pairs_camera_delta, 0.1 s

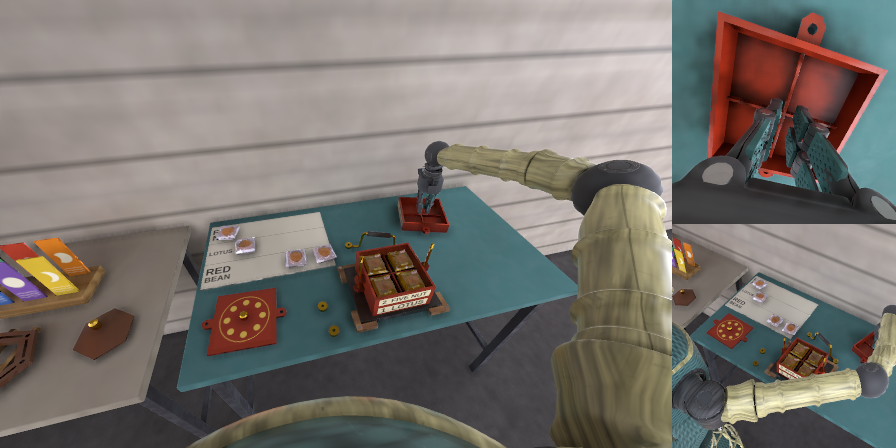R 357 -71 1043, 1 75 66, 100 5 -7, 17. Base. Head -10 41. Camera 694, 0 -75 -66

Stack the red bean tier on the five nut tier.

position x=+0 y=+17 z=+15 rotation rx=+0.2 ry=+0.0 rz=+0.0 | base forward=+0 left=+0 turn_left=+0.0 | head pan=+0.1 tilt=+0.0
